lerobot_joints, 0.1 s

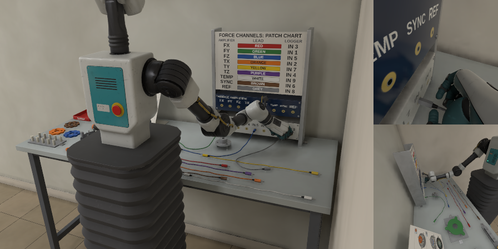R joints 39 10 44 -33 -58 107, 641 -431 55, 48 1 -88, 0 -100 -1, 10, tips 18 29 106, 18 65 107, 6 44 74, -10 40 66, -22 39 59. Torso joints 439. Base. Camera -923 -680 736, 84 41 -36, 42 -91 -5
{"j1.pos": 38.8, "j2.pos": 9.8, "j3.pos": 44.2, "j4.pos": -32.6, "j5.pos": -57.5, "j6.pos": 107.1, "grip.pos": 10, "thumb_x.pos": 17.6, "thumb_y.pos": 29.3, "thumb_z.pos": 106.3, "index_x.pos": 17.7, "index_y.pos": 65.1, "index_z.pos": 107.3, "middle_x.pos": 6.4, "middle_y.pos": 43.6, "middle_z.pos": 74.0, "ring_x.pos": -9.7, "ring_y.pos": 39.9, "ring_z.pos": 65.8, "little_x.pos": -21.7, "little_y.pos": 39.2, "little_z.pos": 59.1, "t1.pos": 439.2, "forward.pos": 0.0, "left.pos": 0.0, "turn_left.pos": 0.0}

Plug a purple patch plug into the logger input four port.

{"j1.pos": 36.3, "j2.pos": 10.1, "j3.pos": 50.3, "j4.pos": -31.2, "j5.pos": -60.2, "j6.pos": 104.6, "grip.pos": 10, "thumb_x.pos": 17.8, "thumb_y.pos": 29.4, "thumb_z.pos": 106.5, "index_x.pos": 17.6, "index_y.pos": 65.0, "index_z.pos": 107.2, "middle_x.pos": 6.4, "middle_y.pos": 42.9, "middle_z.pos": 73.7, "ring_x.pos": -9.8, "ring_y.pos": 40.6, "ring_z.pos": 65.0, "little_x.pos": -21.6, "little_y.pos": 39.0, "little_z.pos": 59.2, "t1.pos": 439.2, "forward.pos": -0.1, "left.pos": 0.0, "turn_left.pos": 0.0}
